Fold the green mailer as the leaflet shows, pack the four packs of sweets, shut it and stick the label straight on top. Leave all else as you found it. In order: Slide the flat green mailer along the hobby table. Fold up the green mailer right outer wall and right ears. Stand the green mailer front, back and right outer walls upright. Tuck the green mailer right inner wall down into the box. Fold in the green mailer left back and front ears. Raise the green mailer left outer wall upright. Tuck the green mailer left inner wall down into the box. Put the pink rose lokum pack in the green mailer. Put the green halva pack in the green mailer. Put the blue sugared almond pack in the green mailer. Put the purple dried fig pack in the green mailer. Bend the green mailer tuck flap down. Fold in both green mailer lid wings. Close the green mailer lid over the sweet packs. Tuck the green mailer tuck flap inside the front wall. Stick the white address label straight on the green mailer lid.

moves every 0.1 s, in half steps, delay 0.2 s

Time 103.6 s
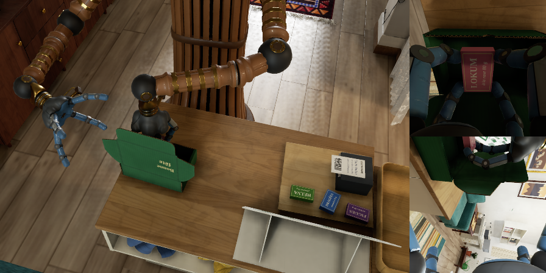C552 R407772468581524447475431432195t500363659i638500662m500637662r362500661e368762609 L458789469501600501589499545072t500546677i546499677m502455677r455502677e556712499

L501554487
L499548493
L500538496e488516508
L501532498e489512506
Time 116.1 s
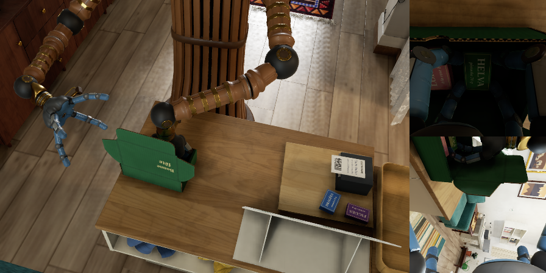C552 R407772468581524446475431432195t500363659i638500662m500637662r362500661e367761609 L474809460500600501590499544067t500543678i542498677m502457678r458501677e568720501

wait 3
Li492507498m493509497r508494497
L502498501500500500500t500497499i496504499m496504499r504496499
Lt500501500i500501500m499500500r500499500
Li501500500m500499500r499500500
Lt500502500i502501500m499498500r498499500
Lt500502500i502501500m499498500r497499500
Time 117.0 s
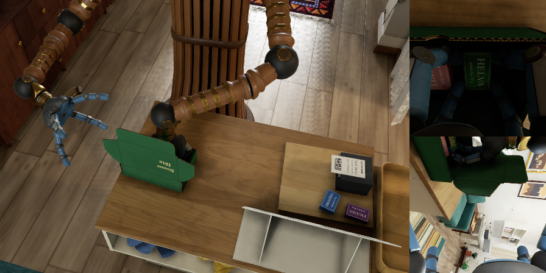C552 R407772468581524447475431432195t500363659i638500662m500637662r362500661e367761609 L474809460501600501590499544069t500545678i544497677m503456678r457503678e568720501

L503498503t500503500i503501500m499497500r496499500
Lt500505500i506502500m499494500r493498500
Lt500505501i506502501m499494501r494498501
Lm499496501
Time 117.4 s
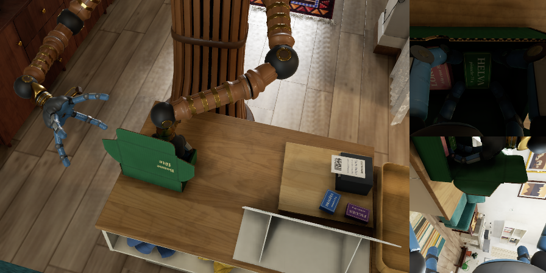C552 R407772468581524447475431432195t500363659i638500662m500637662r362500661e367761609 L474809460501600501590499544076t500548678i547498677m502453678r452501678e568720501

Lm499498501
L502500501m499498500
L502502501
L501502503497500501500
L503498503
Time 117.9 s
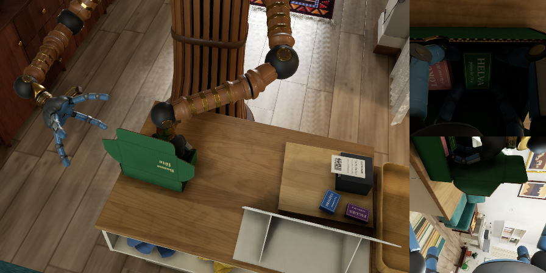C552 R407772468581524447475431432195t500363659i638500662m500637662r362500661e367761609 L474809460501600501590499544084t500552679i551499678m500449679r449500679e568720501

L503496503
L502492501
L502478501
L503456503
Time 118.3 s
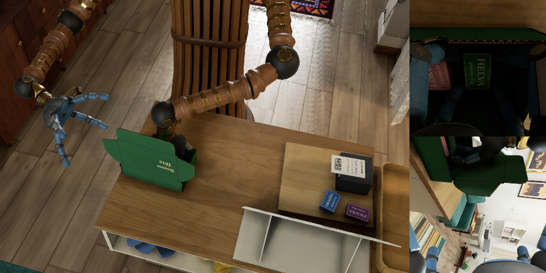C552 R407772468581524447475431432195t500363659i638500662m500637662r362500661e367761609 L474809460500600500590500544085t500552679i551500678m500448679r449500679e568720501

L507440508
L513432515e511468490
L520426520e520460489
L521424521
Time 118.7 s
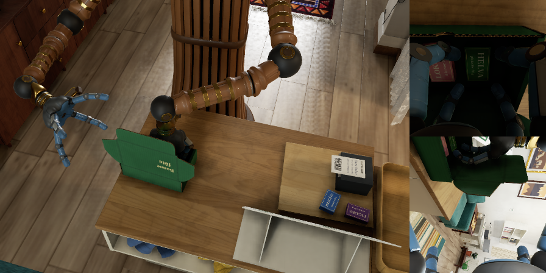C552 R407772468581524447475431432195t500363659i638500662m500637662r362500661e367761609 L475799461500600499590500544085t500552679i551500678m500448679r449500679e572715500

L548438506
L586464484503504499500
L613482467503506499500e578488511
L624490463503506499500e583486515
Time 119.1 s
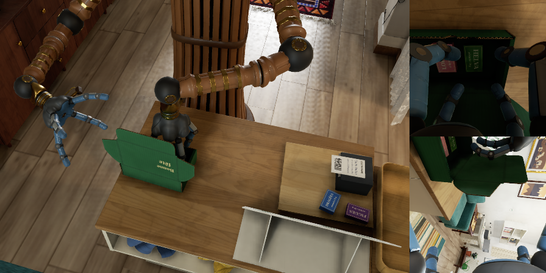C552 R407772468581524447475431432195t500363659i638500662m500637662r362500661e367761609 L483785463500600499590500544085t500552679i551500678m500448679r449500679e584709500

L628494463503506499500e582492522
L630498464503506499500e579494524
L631498462501506498500e575494527
L632498460501506498500e568494528
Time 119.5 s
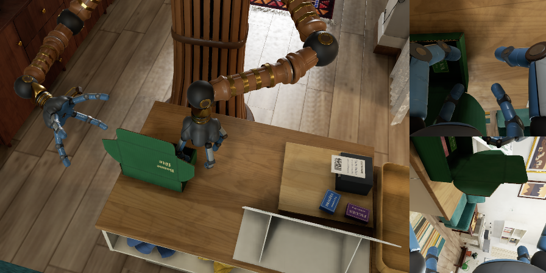C552 R407772468581524447475431432195t500363659i638500662m500637662r362500661e367761609 L510783455500600501592500539085t500552679i551500678m500448679r449500679e604707505

L632498460501506498500e562492528
L631500462501506498500e556492527
L631500462501506498500e551492527
L629498461501506498500e545490527
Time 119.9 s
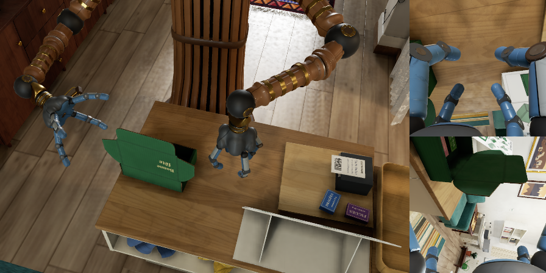C552 R407772468581524446475431432195t500363659i638500662m500637662r362500661e367761609 L538784446501600501594499534085t500552679i551500678m500448679r449500679e620705513

L629498461501506498500e538492523
L629498461499506497500e534490522
L631498462499506497500e529494519
L630498464501506498500e520492513
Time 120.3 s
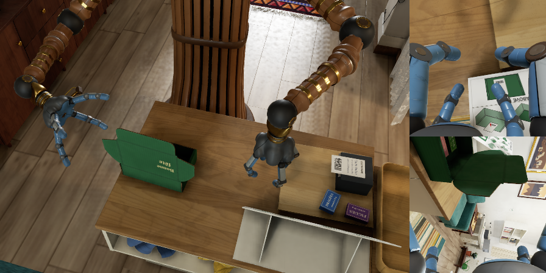C552 R407772468581524446476431432195t500363659i638500662m500637662r362500661e367761609 L567784437502600502596498529085t500552679i551500678m500448679r449500679e630703519

L626500464501506498500e512492508
L624502463499506497500e505494502
L606514469499504497500
L585532477499504497500
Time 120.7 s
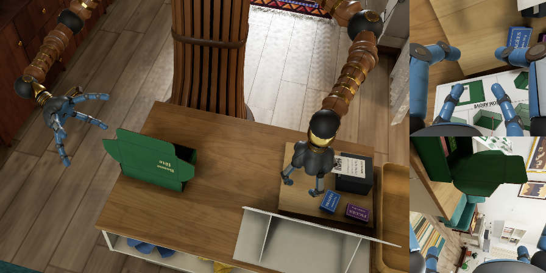C552 R407772468581525446476431432195t500363659i638500662m500637662r362500661e367761609 L595784429502600503597497524085t500552679i551500678m500448679r449500679e635701523

L558550484
L534560489
L513548495
L502522501
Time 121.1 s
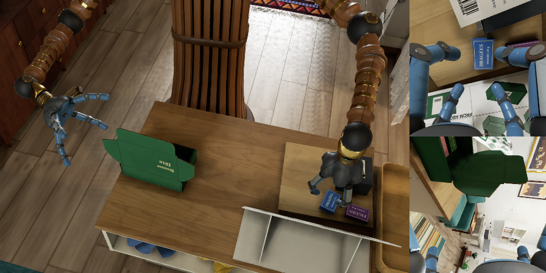C552 R408772468581525446476431432195t500363659i638500662m500637662r362500661e367761609 L613792424503600504597497522085t500552679i551500678m500448679r449500679e633706522

hold
hold
hold
hold
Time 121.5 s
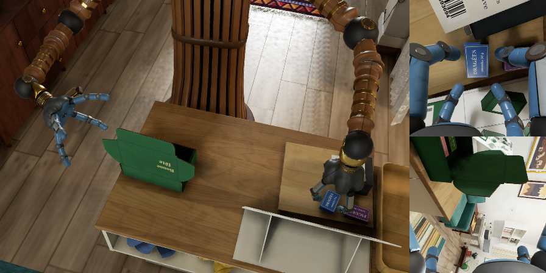C552 R407772468581525447476431432195t500363659i638500662m500637662r362500661e367761609 L614797423503600503597496522085t500552679i551500678m500448679r449500679e633708523

hold
L498500504500502500500
hold
L498498504
hold
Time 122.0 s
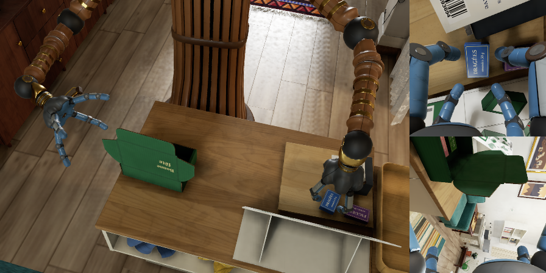C552 R407772468581525447476431432195t500363659i638500662m500637662r362500661e367761609 L614797424503600503598496521085t500552679i551500678m500448679r449500679e633708523

hold
L499516502t500504500i504500500m500497500r496500500e487504490
L499534502t500509500i509500500m500491500r491500500
L499538502m500492500
L499532502
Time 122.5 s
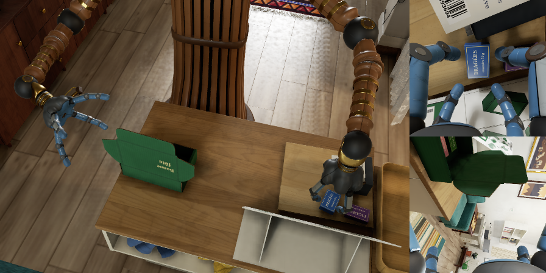C552 R407772468581525447476431432195t500363659i638500662m500637662r362500661e367761609 L613800424503600503598496521088t500554679i553500678m500446679r447500679e632709522

L499528502
L499522502r499500500
L498512504499500502500
hold
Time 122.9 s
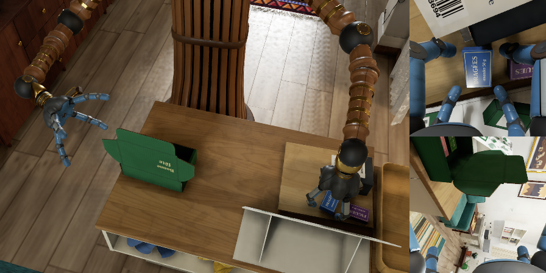C552 R407772468581525446476431432195t500363659i638500662m500637662r362500661e367761609 L613808423503600503598496521102t500561679i560500678m500440679r440500679e630713522

hold
hold
hold
hold
L501498503
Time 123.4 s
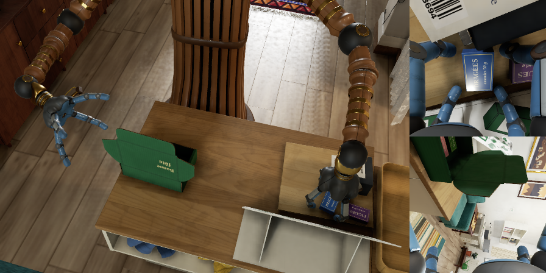C552 R407772468581525447476431432195t500363659i638500662m500637662r362500661e367761609 L613809423502600503598497521102t500561679i560500678m500439679r439500679e630714522

hold
Lm501499501
L501498503
hold
Lt500497500i498500500m500503500r503500500
Lt500492500i492500500m500509500r508500500
Lt500488500i489500501m500512500r512500500
Lt500488500i489500501m500513500r512500500
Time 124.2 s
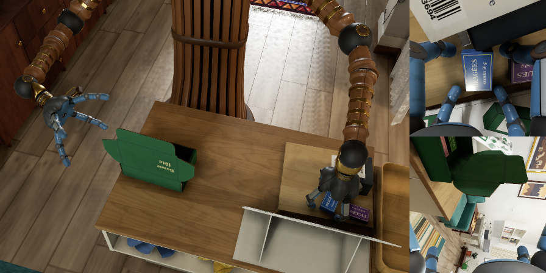C552 R407772468581525447476431432195t500363659i638500662m500637662r362500661e367761609 L614808423502600503598497521100t500559679i559500678m500439679r441500679e630714522

Lt500489500i488500500m500513500r512500500
Lt500497499i496500499m500505499r504500499
Lt500495498i492501497m500508497r507500497
Lt500492497i487501495m500514495r512499496
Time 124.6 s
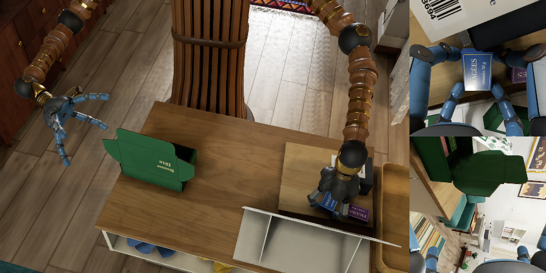C552 R407772468581525447476431432195t500363659i638500662m500637662r362500661e367761609 L613808423502600503598497521074t500546679i548499680m500452680r454500679e630714522

L499494502t500491497i486502495r513499496
L499474502
L499450502i489505496m496509497r510496496e502476495
L500428504m495508497r509495497e511460496
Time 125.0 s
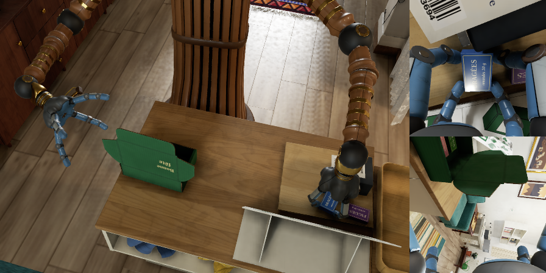C552 R408772468581525447476431432195t500363659i638500662m500637662r362500661e367761609 L614808423502600503598497521068t500544678i545497678m503457677r457503678e630713522

L496414505i489507496m494508497
L475412511500498500500
L445424519500496500500
L414456531500494500500t500492497i489509497m495507498r508494497e498482495
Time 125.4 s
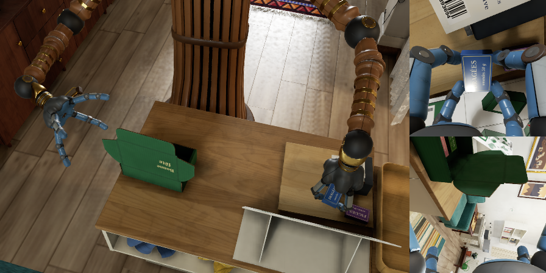C552 R408772468581524447476431432195t500363659i638500662m500637662r362500661e367761609 L613792424503600502598497522067t500544678i544497677m502458677r458503677e635704523

L386484539499494502500e488498488
L374500542501494503500e480510487
L373502544501494503500i489510496m494508497r509493497e473514481
L375500545501492503500e469512477
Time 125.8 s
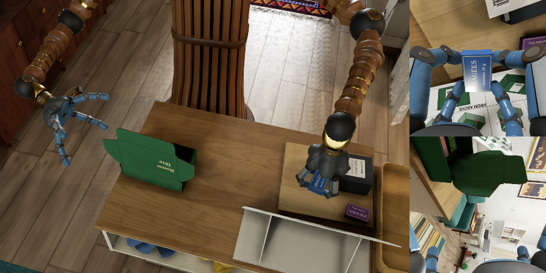C552 R407772468581524447476431432195t500363659i638500662m500637662r362500661e367761609 L592784430503600501597497526067t500544678i544497678m502457677r457503677e635702523

L375500545501492503500e460512471
L375500545499494502500t500493497i489510496m492508497r509492497e458516472
L376500543499494502500e452514470
L377502544501494503500e447512467
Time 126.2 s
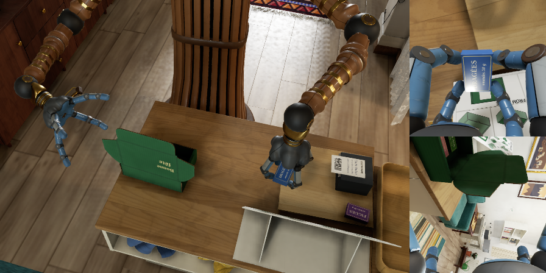C552 R407772468581524447476431432195t500363659i638500662m500637662r362500661e367761609 L565785439502600501595498532067t500544678i544498678m503457677r457503677e629704519

L377502544501494503500e438512463
L377500546499492502500m491508497r509491497e433512463
L377498544499492502500
L377500544499494502500
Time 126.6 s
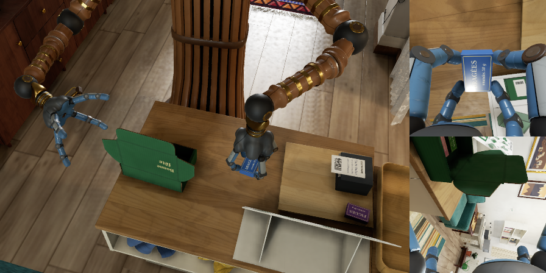C552 R407772468581525447476431432195t500363659i638500662m500637662r362500661e367761609 L538785448501600501593498537068t500544677i544498678m503457677r457503677e617706511

L380500543499494502500e418514468
L384500540499494502500m490508498r509490497e417506470
L391500537499496502500e416508473
L400500532e422506478
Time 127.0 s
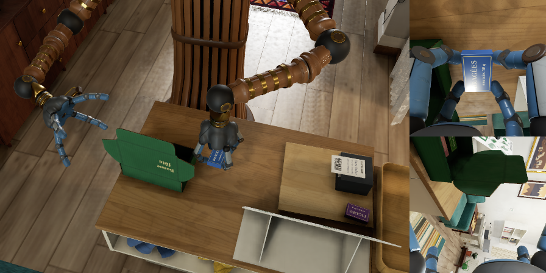C552 R407772468581524447476431432195t500363659i638500662m500637662r362500661e367761609 L511785457501600500591499542068t500544677i544498678m502457677r457502677e600709504

L410500525499498502500e425504482
L418500522e423508485
L420502523e426506489
L420502523e423502490
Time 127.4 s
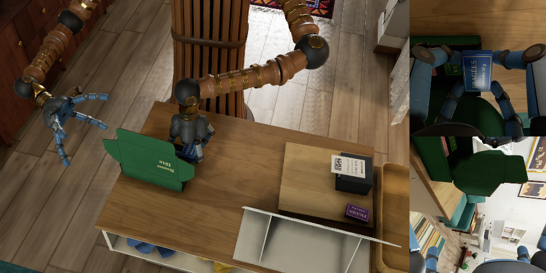C552 R407772468581524447475431432195t500363659i638500662m500637662r362500661e367761609 L489786463501600500590499544068t500544677i544498678m502457678r457502677e584710500

L418502522e422504493
L419500520e418506496
L421504519e421504500
L435516513e431506502
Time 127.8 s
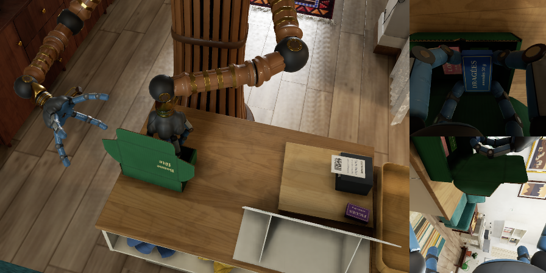C552 R407772468581524447475431432195t500363659i638500662m500637662r362500661e367761609 L470787467501600500590499544068t500544677i544498678m502457678r457502677e567710498

L453532503
L475542493
L492548488
L500542491
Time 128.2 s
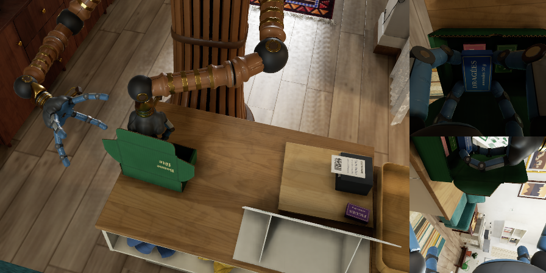C552 R407772468581524447475431432195t500363659i638500662m500637662r362500661e367761609 L456792468501600500590499544068t500544677i544498678m502456678r457502677e555713499

L502534496t501493498m490509497
L501530498
L500526500
L502514501
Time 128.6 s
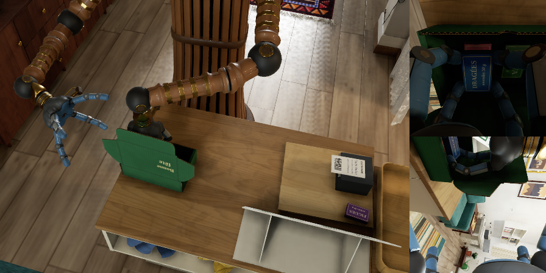C552 R407772468581524447476431432195t500363659i638500662m500637662r362500661e367761609 L456801466501600500590499544068t500544677i544498678m502457678r457502677e553717501

L504504502
hold
hold
hold
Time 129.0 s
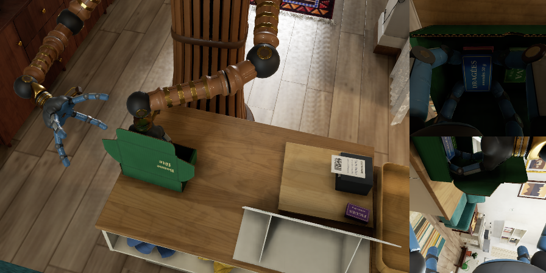C552 R407772468581524446475431432195t500363659i638500662m500637662r362500661e367761609 L455805466501600500590500543068t500544678i544498678m502457678r457502677e553719501

hold
L504498502
L505498502e492496499
Le492496499
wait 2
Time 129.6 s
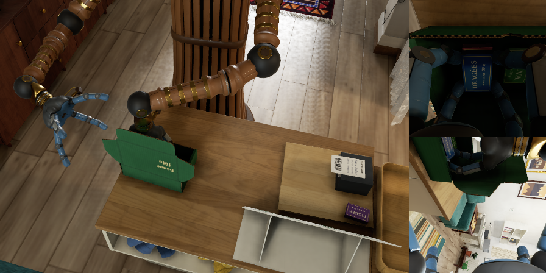C552 R407772468581524447475431432195t500363659i638500662m500637662r362500661e367761609 L456805466501600500590499544068t500544678i544498678m502457678r457502677e553718501

L502500501t500496499i494504499m496505499r505496499
L502502501t500500499i499500500m500501500r501500500
L502502501t500501500i501500500m500499500r499500500
L502502501t500502500i502501500m499498500r498499500
L503500503t500502500i502501500m499497500r497499500
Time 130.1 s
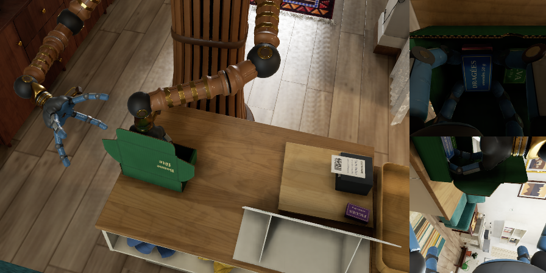C552 R407772468581524447475431432195t500363659i638500662m500637662r362500661e367761609 L456805466500600500590500544070t500545677i545496678m503456678r456503678e553718501

L503496503t500503500i503501500m499497500r497499500
L502490501t500507500i506502500m498493500r493498500
L502484501t500506501i506503501r494498501
L503470503r495498501
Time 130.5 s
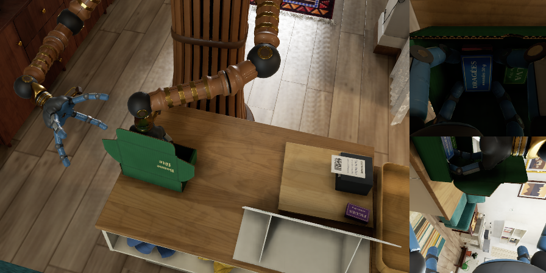C552 R407772468581524447475431432195t500363659i638500662m500637662r362500661e367761609 L456805466500600500590500544078t500549678i549497678m502452678r452502678e553718501

L505456504m499498501
L509448509e506474492
L514446513e509474491
L520442520r499500500e521474492
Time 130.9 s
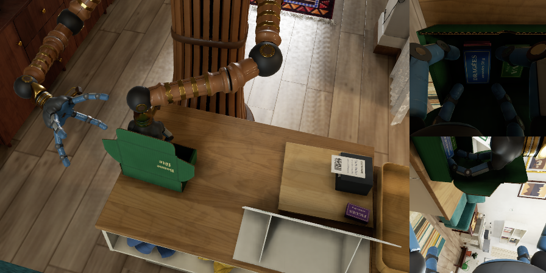C552 R407772468581524447475431432195t500363659i638500662m500637662r362500661e367761609 L456796467500600499590500544087t500553678i553500679m501447679r448500679e555714500

L530444520
L564460498500488500500
L597478475501474498500e574498500
L615488464501468498500e588496504
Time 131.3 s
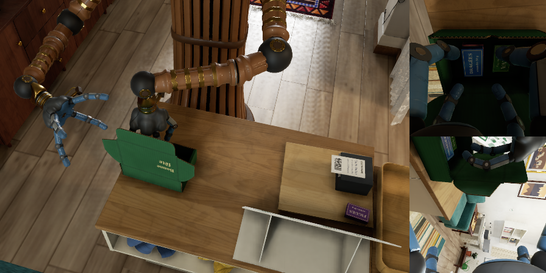C552 R407772468581524447475431432195t500363659i638500662m500637662r362500661e367761609 L464786469500600499588500547087t500553678i553500679m500447679r447500679e565710498

L620490462501468498500e590498510
L625492462501466498500e589506516
L625496460501464498500e588504520
L628500459499464497500e584502522
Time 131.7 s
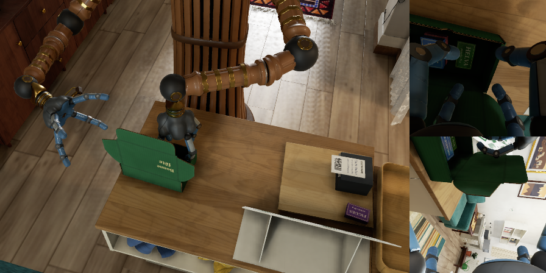C552 R407772468581524447475431432195t500363659i638500662m500637662r362500661e367761609 L490783461501600499574500567087t500553678i553500679m500447679r447500679e586710501

L628500459499464497500e581502525
L630498460498464499500e577502528
L631498458498464499500e572502530
L629498457499466497500e562496528
